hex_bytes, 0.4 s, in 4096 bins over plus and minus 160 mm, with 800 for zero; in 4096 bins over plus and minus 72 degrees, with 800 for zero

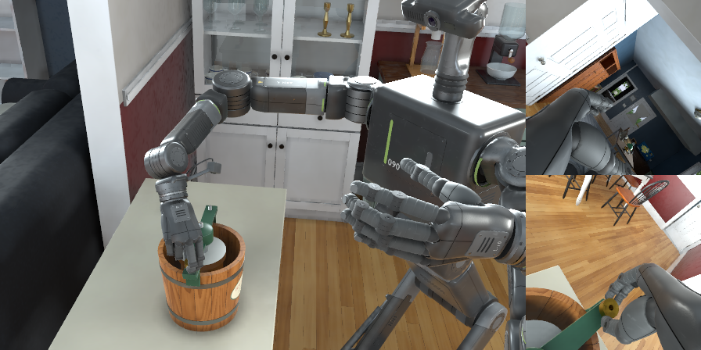R -130 719 865, 0 100 1, 40 1 -92, 22, tips 14 29 124, 24 66 125, 6 66 125, -10 43 56, -22 42 51. L 148 284 491, -73 -16 66, 65 11 75, 96, tips 15 12 123, 21 -106 124, 4 -106 125, -13 -107 122, -28 -104 102. Base. Camera 964, 2 50 87, 100 -4 0

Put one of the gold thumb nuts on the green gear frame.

80F8017F57FD803B46EBB8008008008008008008008008008008008008008008007FF800804800800800000800800800800800800800800800800800800800800800800800800
